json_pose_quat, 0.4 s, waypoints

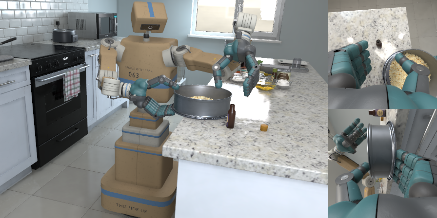R 634 326 955, -14 99 -10, 1 -10 -100, 74, tips 0 -51 180, 43 48 184, 14 48 184, -14 48 184, -43 48 184. L 701 573 1057, 58 -5 -81, -7 -100 1, 77, tips 0 53 180, 43 -50 184, 14 -50 184, -14 -50 184, -43 -50 184. Camera 1873 639 1324, -92 -26 -31, -28 96 4
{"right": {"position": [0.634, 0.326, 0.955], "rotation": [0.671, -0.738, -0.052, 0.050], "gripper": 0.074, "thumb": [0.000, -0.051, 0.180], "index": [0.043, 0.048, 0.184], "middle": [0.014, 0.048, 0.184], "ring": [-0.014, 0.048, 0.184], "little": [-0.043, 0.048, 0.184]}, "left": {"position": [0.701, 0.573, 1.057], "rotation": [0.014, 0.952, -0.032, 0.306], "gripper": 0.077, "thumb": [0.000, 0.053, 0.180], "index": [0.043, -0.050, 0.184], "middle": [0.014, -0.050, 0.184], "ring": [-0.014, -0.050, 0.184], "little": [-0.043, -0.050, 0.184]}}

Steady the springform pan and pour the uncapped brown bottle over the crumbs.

{"right": {"position": [0.635, 0.325, 0.955], "rotation": [0.670, -0.739, -0.048, 0.047], "gripper": 0.059, "thumb": [0.000, -0.036, 0.178], "index": [0.043, 0.040, 0.182], "middle": [0.014, 0.040, 0.182], "ring": [-0.014, 0.040, 0.182], "little": [-0.043, 0.040, 0.182]}, "left": {"position": [0.731, 0.576, 1.032], "rotation": [-0.019, 0.948, 0.050, 0.315], "thumb": [0.000, 0.054, 0.180]}}
